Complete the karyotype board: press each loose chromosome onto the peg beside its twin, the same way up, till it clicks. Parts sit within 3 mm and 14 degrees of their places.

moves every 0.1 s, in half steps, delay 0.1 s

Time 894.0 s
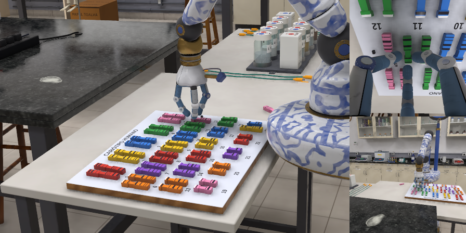C520 R508640647500600500419500441027t500477646i518510646m482510646e549518611

hold
hold
R519500510500510500500
R540500522500522500500
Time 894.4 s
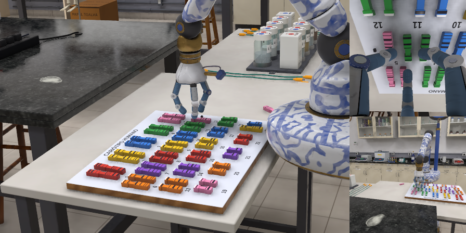C520 R509639647500600500418500443041t500471647i524514647m475514646e550517611

R570498535501536502500
R591498546500550500500
R609500556500558500500
R615500561500562500500e528486524
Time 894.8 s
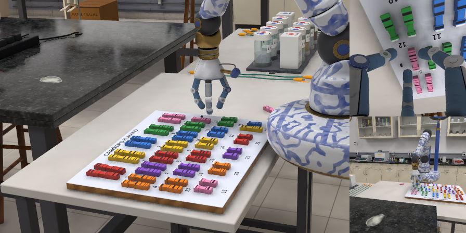C520 R527639656500600500404500473041t500471647i525514647m475514646e556513615

R617498560500564500500
R617500560501566497500
R618502562501566497500
R617502560499564498500
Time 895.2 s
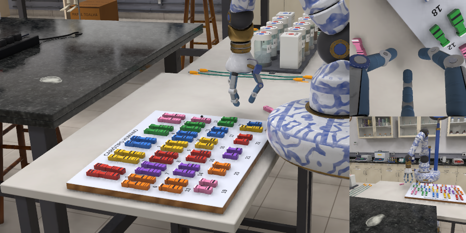C520 R548639667499600500401499515041t500471647i525514647m475514646e561511620

R604508552499556498500
R585518542501546497500
R559526530502532499500
R538528518502520499500
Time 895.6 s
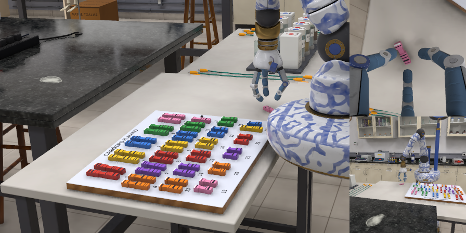C520 R569642678499600500415500552041t500471647i525514647m475514646e564513632

R519518510
R505506502499502498500
hold
hold
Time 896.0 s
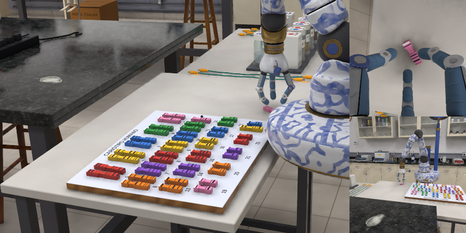C520 R572645679500600500417500556041t500471647i525514647m475514646e564515635

R500514500e490510508
R500528500
R500536500
R500534500t500503500i498499500m502499500
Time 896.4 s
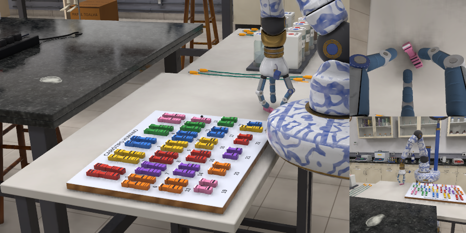C520 R572650679500600500417500556041t500471647i525514647m475514646e562518638

R500526500t500509500i493496500m507496500
R500516500t500509500i492496500m508496500
Rt500504498i495497498m505497498
Rt500504498i494496498m505497498
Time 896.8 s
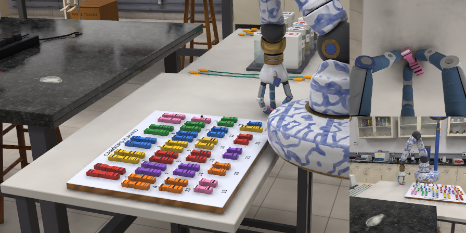C520 R572653679500600500417500556025t500480646i518511646m482510646e562519642

R500502500i495497499m504498499
Rt500503500
hold
Rm503499499
R500498500i497498499
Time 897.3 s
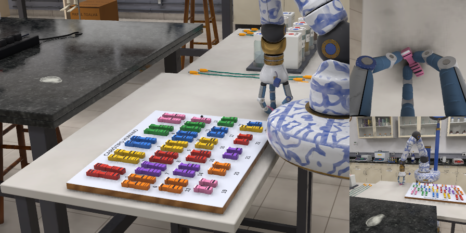C520 R572653679500600500417500556020t500482646i516509646m484509646e562520642

R500482500t500502500
R498462501500504500500t500502499
R489446498500516500500t500503499i496498498m503499499
R475442494502530499500
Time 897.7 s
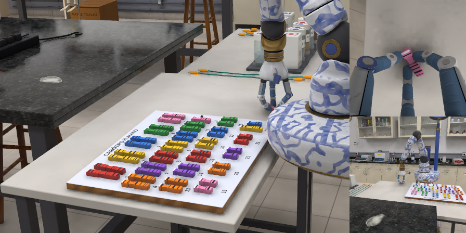C520 R571648679500600500418500558019t500483646i516509646m485509645e562516635

R455452486502552499500i496497498
R440466481501572502500m503499499
R429484479501584502500e450512444
R426496478501590502500e440524445
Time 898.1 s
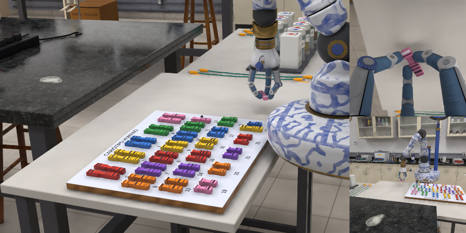C520 R561639676500600500448500586019t500483646i516509646m485508645e556515622

R422500477501592502500
R424500476501594502500
R424500478501594502500
R424500478501594502500
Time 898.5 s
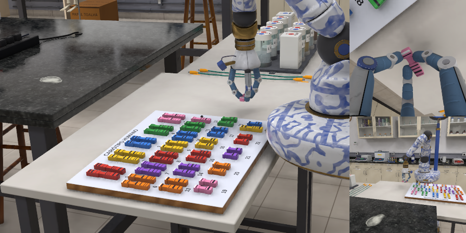C520 R547639672500600500504500600019t500483646i516509646m485508645e547520614

R424500476503594501500i495498498m503500499
R424500476503594501500e455546440
R424500476501594504500e459550445
R426502478501592504500
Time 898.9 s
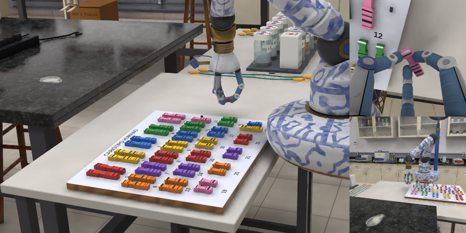C520 R529639666501600500572499569019t500483646i515509646m485508645e535531598

R435508479501580502500
R447512483501566502500
R462518488501548502500
R476520492501532502500
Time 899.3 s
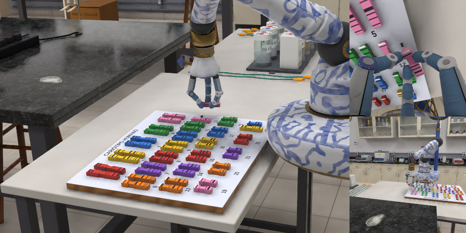C520 R518640663501600500597499526019t500483646i515509646m485508645e530538593

R488512496499516503500
R497504499
Ri496497498
hold
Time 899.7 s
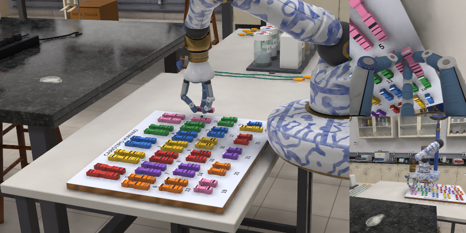C520 R514643662500600500599500511019t500483646i515509646m485508645e528541592

R500500500m504500499
R500508500
R500516500
R500516500i496498499m502498499
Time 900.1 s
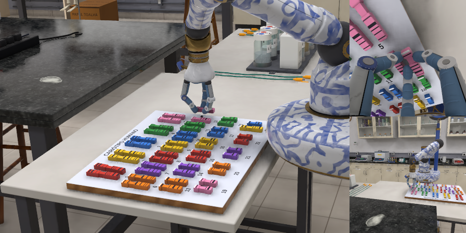C520 R514644662500600500599500512018t500483646i516509646m486509645e528542592

R500512500
R500508500
R500508500m503499499
R500508500i496497498
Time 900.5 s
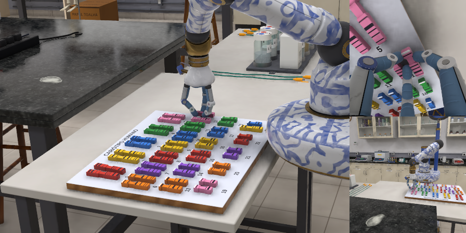C520 R514647661500600500599500512018t500483646i516509646m485508645e527543593

R502506499m503500499
R500504500
hold
R500500500
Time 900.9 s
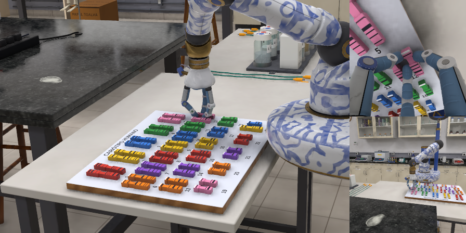C520 R514648662500600500599500512018t500483646i516509646m486508645e527543593

hold
Ri497498499
R500498500t500501500i499499500m501500500
Rt500499500i501500500m499500500
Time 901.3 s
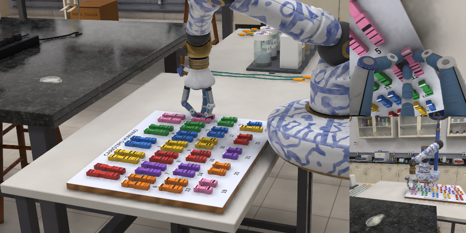C520 R514648661500600500599500512018t500483646i516509646m486508645e527543593

R500496500t500498500i501501500m499501500
R500494500t500498500i501501500m498501500
R500486500t500497500i502501500m497502500e501500491
R500478500500496500500t500497500i503501500m497502500
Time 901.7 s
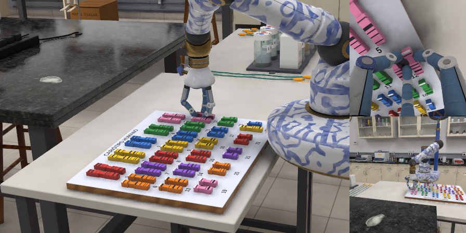C520 R514646661499600500599501512023t500481646i518510647m483509645e527543592

R500478500500486500500t500497500m497502500
R500482500499474498500t500501501i497499500m501500501
R501490504499466498500t500508501i491496500m507497501
R503496508500464500500t500511501i490495500m509496501
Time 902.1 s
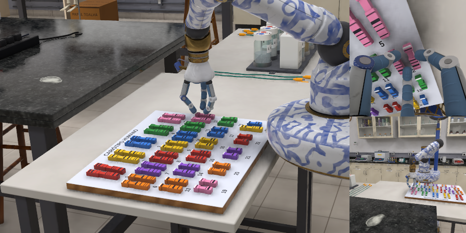C520 R514643662500600500596500528022t500481647i516510647m483509646e529540593

R503502509500466500500t500504498i494496497m505497498
R505506507500466500500t500516491i480488487m520489487
R501506504500466500500t500501500i499499500m502499500
R501508502500468500500t500511495i488493493m512493493
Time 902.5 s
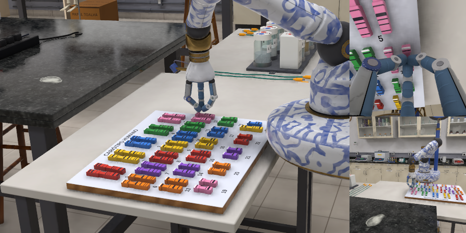C520 R515644663500600500586500551000t500491644i506503643m493504643e530538596

R501512502500480500500t500505498i494497497m506497497
R500516500t500500501i501501501m499501501
R500518500t500496502i503502502m497502502e490516501
R502524499t500501499i496498498m504498498
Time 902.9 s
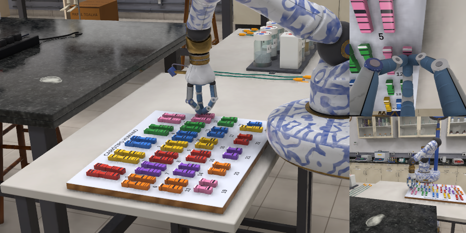C520 R515645663499600500581501558000t500493644i507504644m493504644e530538597

R502528499t500509495i486492491m513492491
R502530499t500516490i478486482m522487483
Rt500522485i471482472m529483473
R503524501t500523484i470481470m530482471
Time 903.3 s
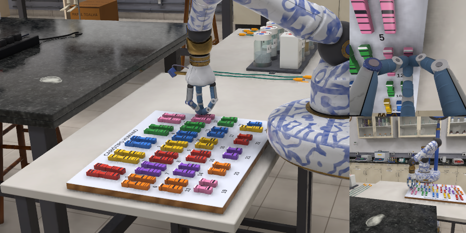C520 R514646663498600500581501559000t500495641i504504643m495503643e529539597

R503510501t500516491i477485481m523486481
R503492501t500501500i495496496m506497496
R503470501t500484505i514507504m488507504
R503454501501500497500t500478504i520511504m481511504
R502464499
